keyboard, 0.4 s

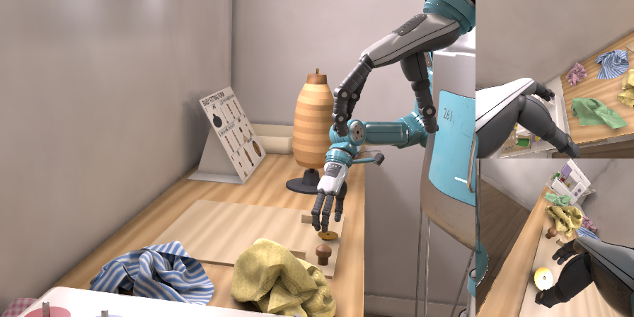R 229 456 1261, -1 100 -2, -55 -2 -83, 72, tips 15 3 124, 21 90 126, 4 89 126. L 188 120 693, 0 100 0, 99 0 13, 96, tips 15 12 123, 21 -106 124, 4 -106 125. Base. Camera 1289, 1 24 97, 100 -2 0

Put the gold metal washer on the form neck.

R> f18 x10 thumb 0 4 0 index 0 -4 0 middle 0 -4 0
